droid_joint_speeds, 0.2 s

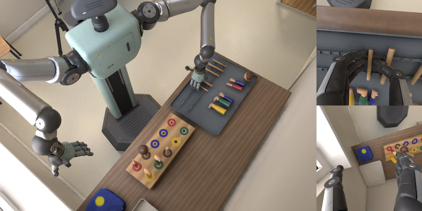R joints -5 141 11 103 -76 50 27, 431 -440 463, 0 0 -100, 0 100 0, 126, tips 0 -75 145, 23 74 147, 0 74 147, -23 74 147. L joints 64 79 -96 123 -61 -21 50, 347 367 23, 6 -4 -100, -21 98 -5, 18, tips 0 18 145, 23 -17 146, 0 -17 146, -23 -17 146. Torso joints 771. Base. Camera 882 -292 1454, -37 24 -90, 64 76 -6

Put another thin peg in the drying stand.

[0.00, 0.00, 0.00, 0.00, 0.00, 0.00, 0.00, 0.00, 0.000, 0.000, 0.000, 0.000, 0.000, 0.000, 0.000, 0.000, 0.000, 0.000, 0.000, 0.000, 0.00, 0.00, 0.00, 0.00, 0.00, 0.00, 0.00, 0.94, 0.000, -0.008, 0.000, 0.000, 0.010, 0.000, 0.000, 0.010, 0.000, 0.000, 0.008, 0.000, 0.000, 0.000, 0.000, 0.00]
